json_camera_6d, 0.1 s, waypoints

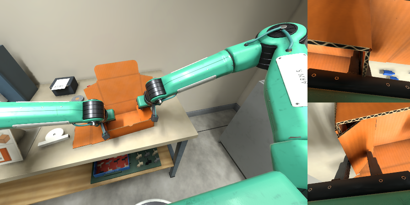R -43 22 642, -25 32 91, -93 19 -32, 37. L -246 95 641, -14 30 95, -96 20 -20, 2. Base. Camera 528, 0 -73 -69
{"right": {"position": [-0.043, 0.022, 0.642], "rotation": [0.277, 0.929, -0.246, -0.926, 0.190, -0.325], "gripper": 0.037}, "left": {"position": [-0.246, 0.095, 0.641], "rotation": [0.244, 0.935, -0.258, -0.960, 0.195, -0.199], "gripper": 0.002}, "base": [0.000, 0.000, 0.000]}

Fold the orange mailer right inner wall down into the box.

{"right": {"position": [-0.047, 0.025, 0.643], "rotation": [0.280, 0.928, -0.247, -0.923, 0.189, -0.334], "gripper": 0.033}, "left": {"position": [-0.244, 0.098, 0.643], "rotation": [0.237, 0.938, -0.251, -0.962, 0.192, -0.193], "gripper": 0.000}, "base": [0.000, 0.000, 0.000]}
